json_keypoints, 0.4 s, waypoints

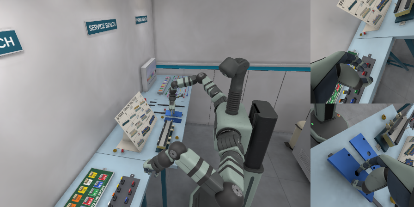R 457 -398 34, 0 -33 -95, 0 95 -33, 31, tips 14 22 104, 18 54 103, 4 78 106, -9 36 47. L 428 373 152, 0 0 -100, -90 43 0, 24, tips 13 -21 104, 19 -57 105, 5 -57 105, -8 -34 55. Base. Camera 234 893 842, 26 -84 -48, -96 -26 -6
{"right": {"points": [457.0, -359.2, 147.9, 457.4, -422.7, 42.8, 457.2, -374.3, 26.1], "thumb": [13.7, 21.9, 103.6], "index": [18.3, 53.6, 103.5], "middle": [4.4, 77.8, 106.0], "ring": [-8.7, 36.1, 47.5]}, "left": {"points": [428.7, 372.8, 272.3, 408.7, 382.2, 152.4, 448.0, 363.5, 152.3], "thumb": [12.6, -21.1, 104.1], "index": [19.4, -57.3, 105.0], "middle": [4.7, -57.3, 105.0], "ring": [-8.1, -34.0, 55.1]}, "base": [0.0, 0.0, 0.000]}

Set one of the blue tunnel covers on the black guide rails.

{"right": {"points": [456.9, -360.0, 148.0, 456.9, -440.9, 48.6, 457.3, -355.8, 19.9], "thumb": [12.5, -3.3, 104.3], "index": [20.1, 81.0, 105.5], "middle": [5.0, 79.5, 105.0], "ring": [-8.7, 34.1, 56.0]}, "left": {"points": [428.3, 373.9, 271.8, 408.2, 383.3, 151.9, 447.8, 364.4, 151.8], "thumb": [12.1, -20.2, 104.5], "middle": [4.7, -57.3, 104.4], "ring": [-8.1, -33.9, 54.6]}, "base": [0.7, -0.2, 0.000]}
